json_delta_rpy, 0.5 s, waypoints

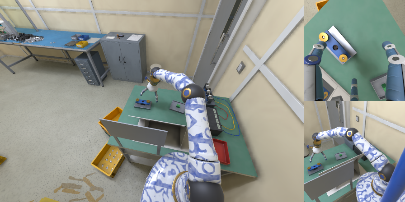R 649 303 120, 15 18 -97, 35 -93 -12, 142, tips 0 -82 147, 71 41 147, -71 41 147. Base. Head 11 49. Camera 17 167 767, 65 13 -75, 20 -98 0

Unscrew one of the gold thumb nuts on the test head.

{"arm": {"position": {"x": -33.8, "y": 95.9, "z": -27.3}, "rotation": {"roll": 6.5, "pitch": 6.8, "yaw": -20.5}, "index": {"index_x": 0.0, "index_y": -0.1, "index_z": 0.0}, "middle": {"middle_x": 0.0, "middle_y": -0.1, "middle_z": 0.0}}, "base": {"forward": 0.1, "left": -0.1, "turn_left": 0.0}}
